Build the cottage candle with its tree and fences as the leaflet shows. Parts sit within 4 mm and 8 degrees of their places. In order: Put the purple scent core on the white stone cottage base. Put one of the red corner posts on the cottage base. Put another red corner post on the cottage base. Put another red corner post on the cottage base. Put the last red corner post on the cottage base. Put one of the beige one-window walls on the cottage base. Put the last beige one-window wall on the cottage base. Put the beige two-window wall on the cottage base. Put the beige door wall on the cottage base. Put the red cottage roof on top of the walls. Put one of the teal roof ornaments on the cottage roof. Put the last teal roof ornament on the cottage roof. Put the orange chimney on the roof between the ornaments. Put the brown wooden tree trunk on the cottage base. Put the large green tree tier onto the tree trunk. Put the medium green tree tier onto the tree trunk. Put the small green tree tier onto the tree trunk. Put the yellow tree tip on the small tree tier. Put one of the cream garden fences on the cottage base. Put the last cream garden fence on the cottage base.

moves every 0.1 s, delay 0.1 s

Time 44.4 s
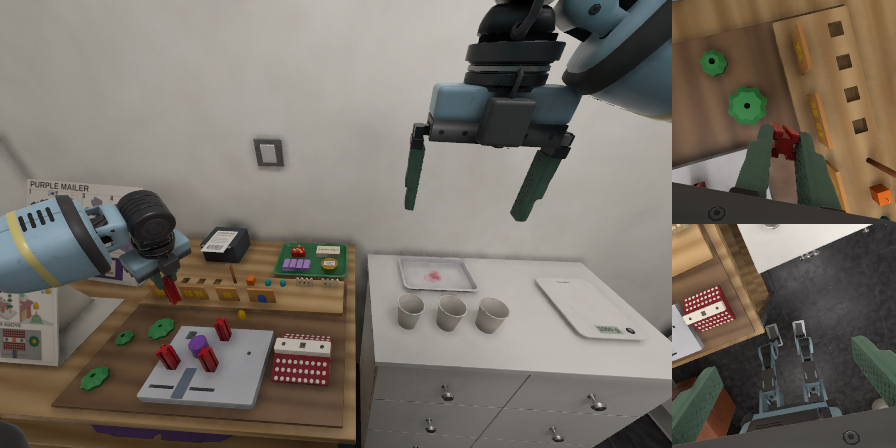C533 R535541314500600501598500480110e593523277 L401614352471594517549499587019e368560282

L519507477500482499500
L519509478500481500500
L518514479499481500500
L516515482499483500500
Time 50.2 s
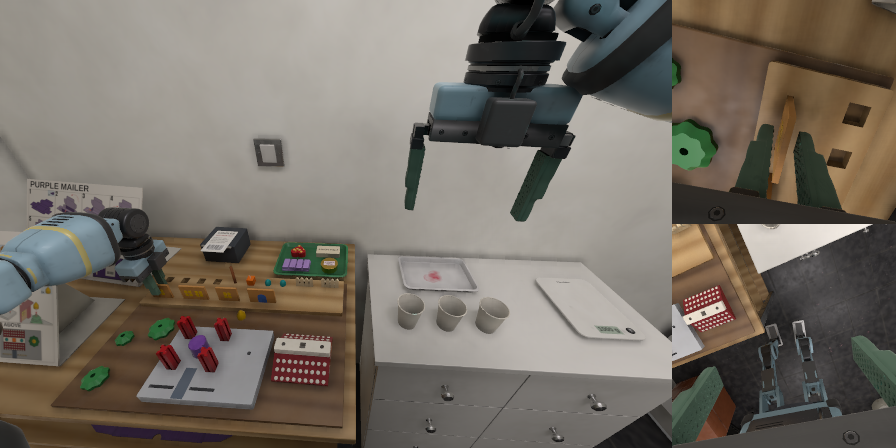C533 R535541314500600501598500480110e593523277 L378637369500600500506500600019e378569292

hold
hold
hold
hold
L500491500e498493499
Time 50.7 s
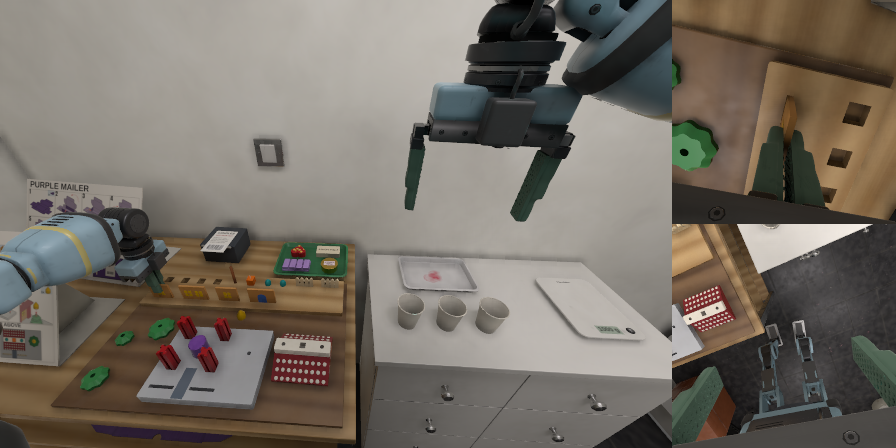C533 R535541314500600501598500480110e593523277 L378637369500600500507500600004e378569292

L500483499500502500500e496489498
L502478497500508500500
L506480494500515500500
L509482490500518500500
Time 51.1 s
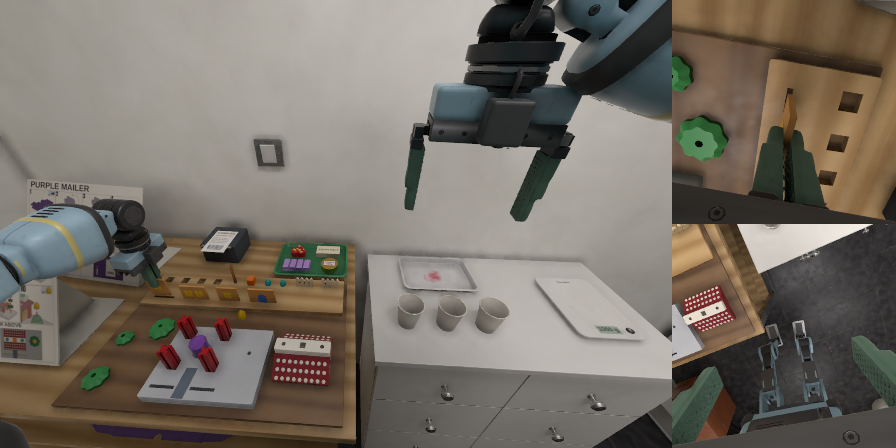C533 R535541314500600501598500480110e593523277 L379629368500600501518499598004e375565290

L511484487500518500500
L512486486500518500500
L513488485499518500500
L514491483499518499500
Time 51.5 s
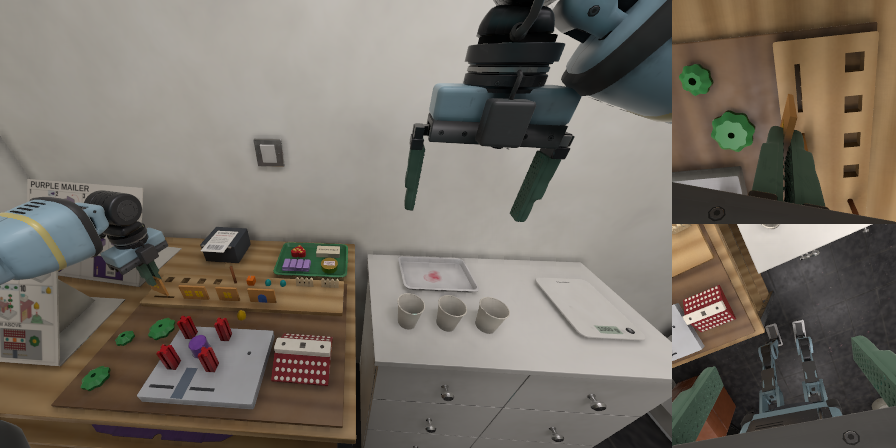C533 R535541314500600501598500480110e593523277 L384623362500600501544500590004e370563285

L515492483500518499500
L515493483500519500500
L515493483500519500500
L515494483499518500500
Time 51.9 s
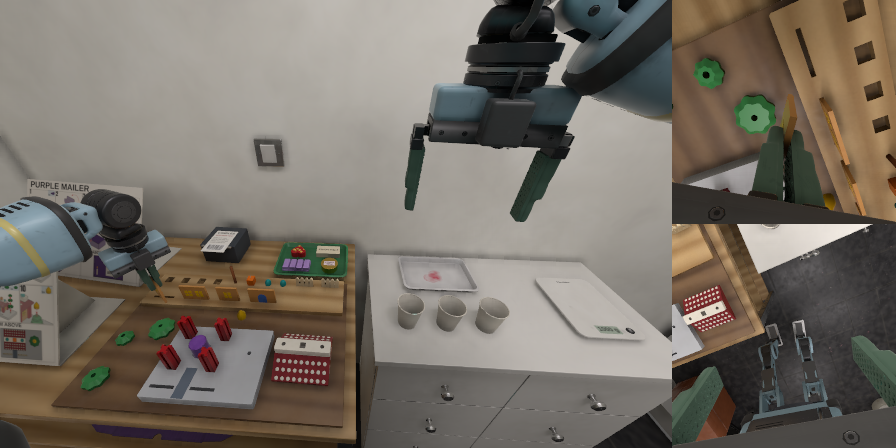C533 R535541314500600501598500480110e593523277 L391620354500600501567499574004e366562280

L515495483499518500500
L515496483500518500500
L515496482500518499500
L515495482499518499500
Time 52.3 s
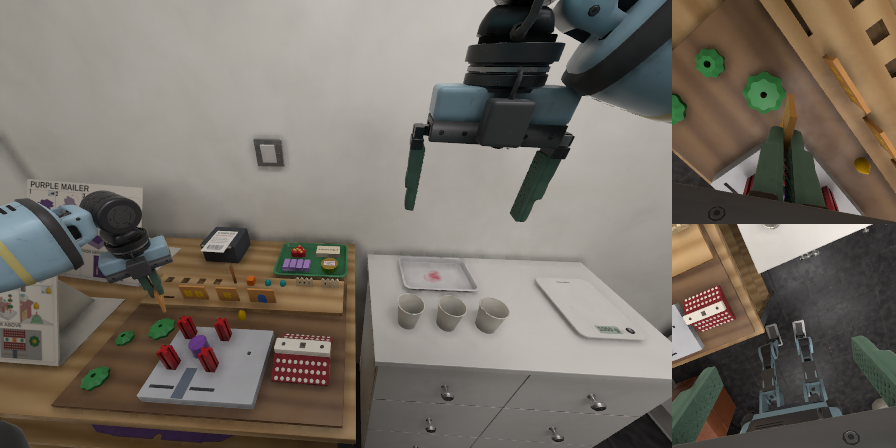C533 R535541314500600501598500480110e593523277 L396618348500600501583499556004e365561277

L515495483499518500500
L515496483500518500500
L516496482500518500500
L516496482500518500500
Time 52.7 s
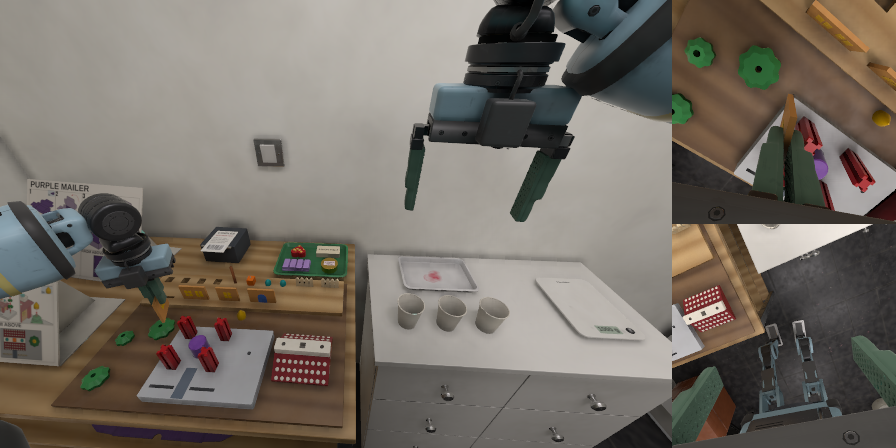C533 R535541314500600501598500480110e593523277 L403616340500600501595499532004e363560273

L515497483500518500500
L515497483499518500500
L515498483499517500500
L513501486500513499500
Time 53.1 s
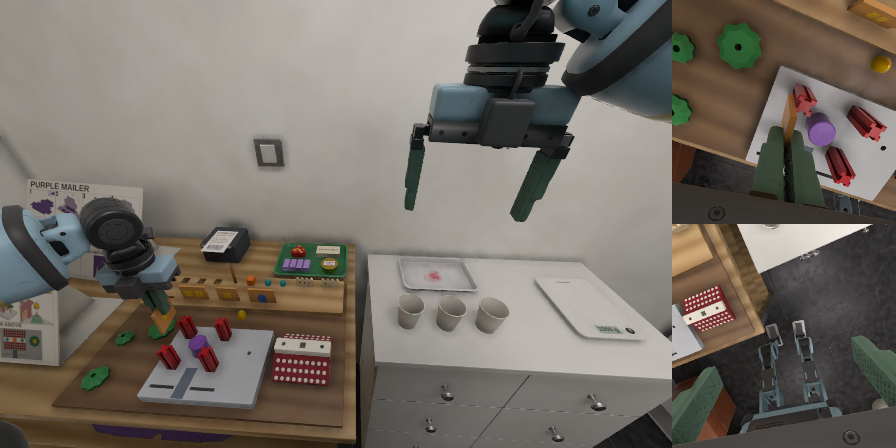C533 R535541314500600501598500480110e593523277 L410614331500600500600500502004e361559271

L509503489500509499500
L504502494
hold
L500501500500500500500
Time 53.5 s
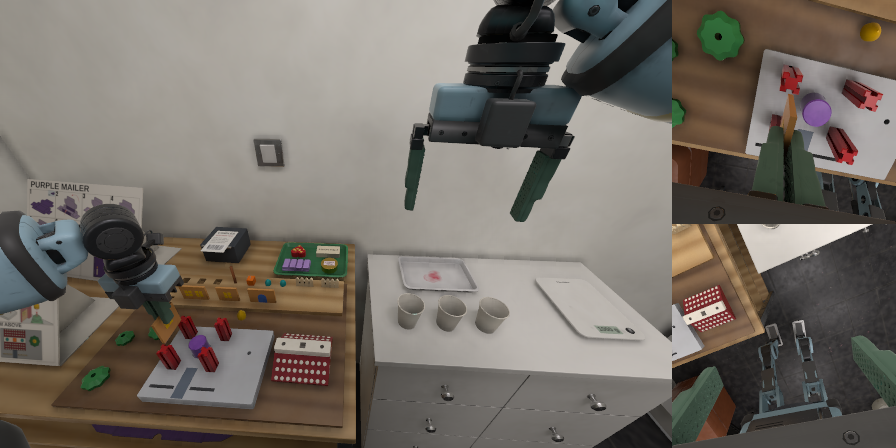C533 R535541314500600501598500480110e593523277 L413615329501600501600499494004e361559270

hold
hold
L500502501500500501500
L500505502
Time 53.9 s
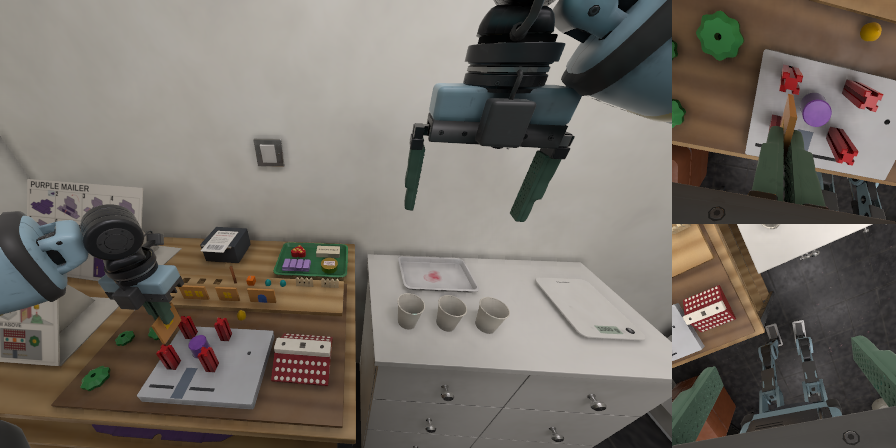C533 R535541314500600501598500480110e593523277 L413616329501600501600499494004e361559270

L500506502
L499505501
L500505500
L500506500
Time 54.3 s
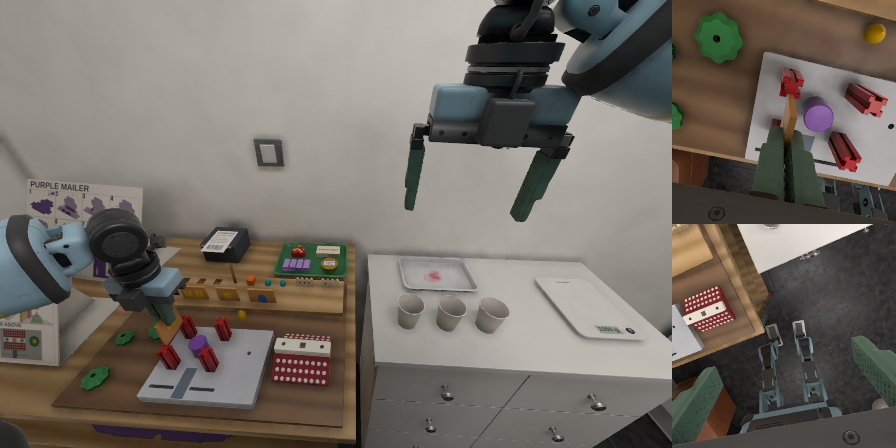C533 R535541314500600501598500480110e593523277 L413618329500600500600500494004e361560270

hold
L500501500
hold
hold
L500507500e500497501
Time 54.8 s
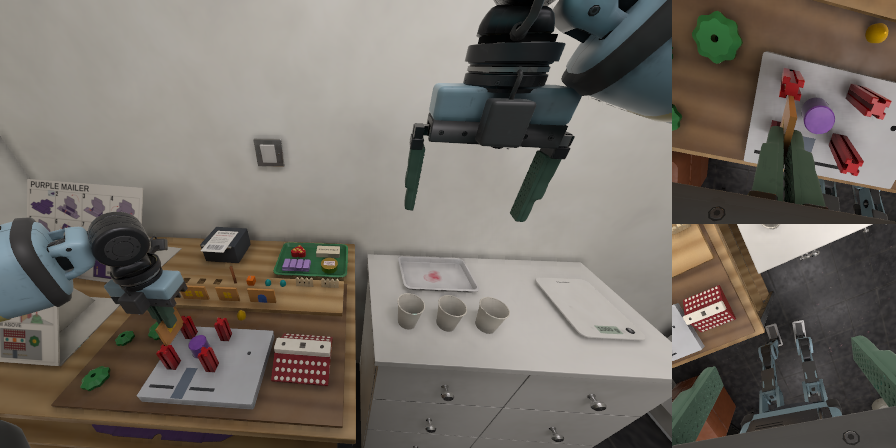C533 R535541314500600501598500480110e593523277 L413619329500600501600500494004e361560270

L499515500
L499520500
L500522500
L500520500
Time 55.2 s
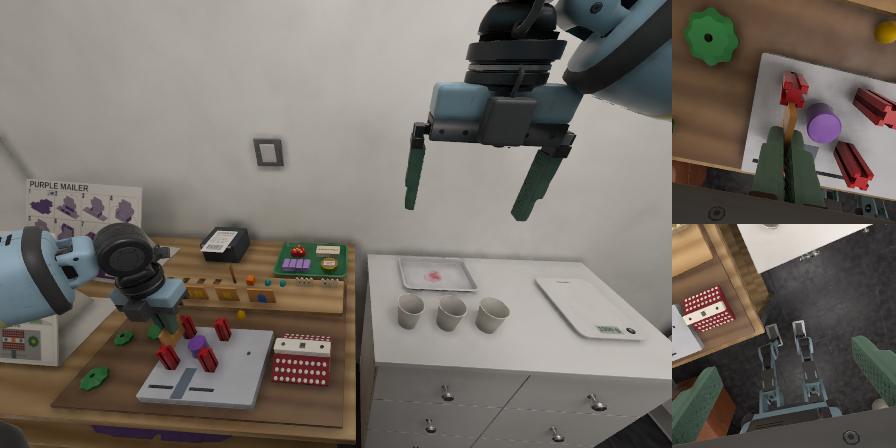C533 R535541313500600501598500480110e593523277 L413627329500600500600500494004e361561271

L500517500
L500512500
L500507500
hold
